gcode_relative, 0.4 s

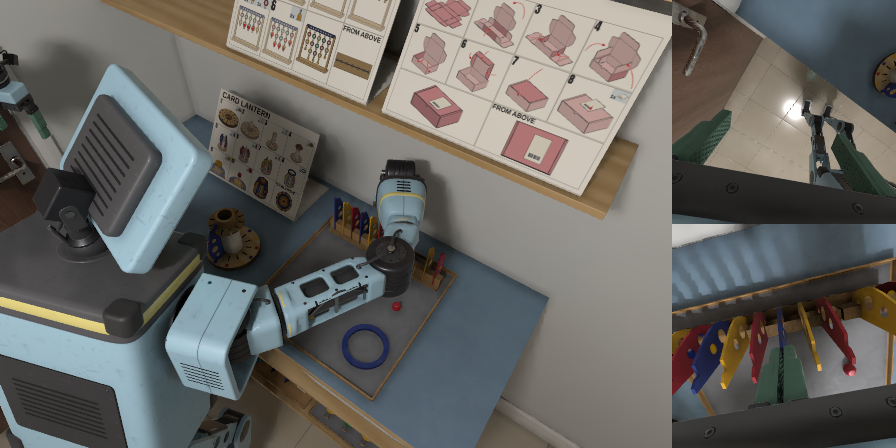R 570 -475 151, 0 0 -100, -36 -93 0, 3. L 377 414 463, 0 1 -100, 0 -100 -1, 110. Base. Camera -287 -538 1157, 63 17 -76, 26 -97 0

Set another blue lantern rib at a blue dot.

T1 G91 G1 X-8.6 Y4.0 Z51.2 A0.0 B0.0 C0.0 S0.0
